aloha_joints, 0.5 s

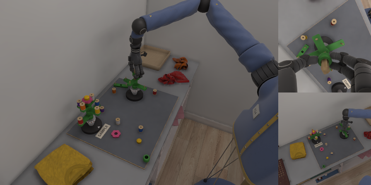R joints 126 48 -133 97 -72 22 6, 780 -445 198, -2 2 -100, -60 80 2, 28, tips 0 -27 158, 15 23 160, -15 23 160. Torso joints 623. Base. Camera 595 651 987, 10 -75 -65, -98 -17 4
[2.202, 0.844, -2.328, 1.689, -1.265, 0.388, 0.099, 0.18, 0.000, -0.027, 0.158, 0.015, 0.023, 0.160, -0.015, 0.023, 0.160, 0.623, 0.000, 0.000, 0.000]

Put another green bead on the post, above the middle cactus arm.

[2.162, 0.854, -2.324, 1.697, -1.236, 0.353, 0.109, 0.08, 0.000, -0.021, 0.156, 0.015, 0.017, 0.158, -0.015, 0.016, 0.156, 0.624, 0.000, 0.000, 0.000]
